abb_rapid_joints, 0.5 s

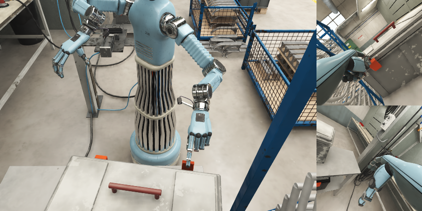R joints 104 31 -72 86 -121 85 -102, 593 87 411, 0 0 -100, 100 0 0, 108, tips 16 23 126, 25 155 127, 7 155 127, -11 156 122, -28 156 103. L joints -2 62 26 85 37 -49 24, 472 690 255, 20 15 -97, -78 -57 -26, 0, tips 35 -118 86, 32 -167 128, 6 -63 69, -9 -58 64, -21 -58 56. Torso joints 549. Camera 967 988 1012, -52 -52 -68, -70 71 0
T_ROB_R: MoveAbsJ [103.8,30.6,-71.5,86.0,-121.3,84.6,-101.8], vmax, fine, tool0;
T_ROB_R: g_MoveTo 108.0;
T_ROB_R: Set_thumb [16.1,22.8,126.3];
T_ROB_R: Set_index [24.9,155.3,127.3];
T_ROB_R: Set_middle [6.5,155.1,127.3];
T_ROB_R: Set_ring [-11.4,155.8,122.5];
T_ROB_R: Set_little [-28.0,155.9,103.0];
T_ROB_L: MoveAbsJ [-1.9,62.4,26.3,85.2,36.7,-48.6,23.7], vmax, fine, tool0;
T_ROB_L: g_MoveTo 0.0;
T_ROB_L: Set_thumb [34.7,-118.4,85.9];
T_ROB_L: Set_index [31.6,-166.7,127.5];
T_ROB_L: Set_middle [6.0,-62.6,68.9];
T_ROB_L: Set_ring [-9.1,-57.5,63.7];
T_ROB_L: Set_little [-21.1,-57.9,56.2];
Set_torso [549.1];

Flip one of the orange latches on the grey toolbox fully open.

T_ROB_L: MoveAbsJ [-10.1,56.3,29.8,94.4,32.0,-48.1,26.8], vmax, fine, tool0;
T_ROB_L: Set_thumb [34.6,-118.4,85.9];
T_ROB_L: Set_index [31.6,-167.1,126.3];
T_ROB_L: Set_middle [6.0,-62.4,69.0];
T_ROB_L: Set_ring [-9.3,-57.5,63.8];
T_ROB_L: Set_little [-20.5,-57.8,56.3];
